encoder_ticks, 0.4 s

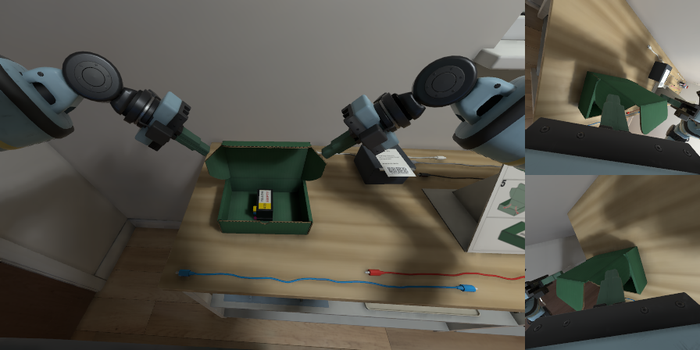R joints 117 48 -74 99 109 -69 56, 557 -135 170, 9 63 -77, -10 -76 -64, 0. L joints 127 52 -88 100 117 -61 52, 553 153 173, 10 -64 -76, 11 -75 65, 0. Torso joints 314. Base. Camera 222 3 454, 67 3 -74, 4 -100 0
3374,2590,1211,3173,3283,1268,2688,0,3492,2639,1051,3190,3376,1350,2639,0,314,0,0,2048

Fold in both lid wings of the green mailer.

3377,2550,1206,3174,3260,1280,2724,0,3493,2605,1049,3202,3348,1373,2693,0,314,0,0,2048
